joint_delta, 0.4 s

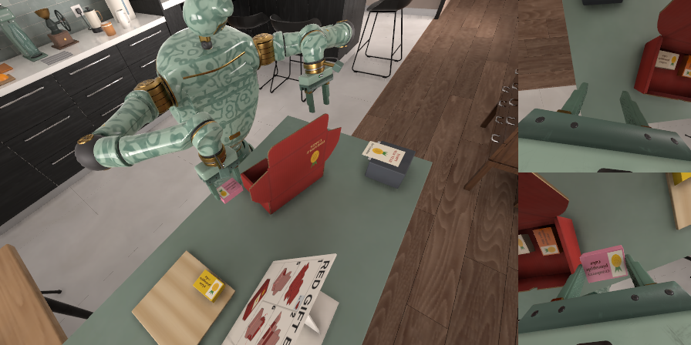R joints 113 47 -90 109 130 -112 -88, 519 -209 124, 10 1 -100, 10 -100 0, 69. L joints 109 57 -73 130 135 -124 -65, 451 229 169, 25 0 -97, 0 -100 0, 59. Torso joints 211. Base. Camera 957 -318 674, -58 30 -76, 57 81 -12

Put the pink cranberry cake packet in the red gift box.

R523360480496505529643496 L500501501500500500499500
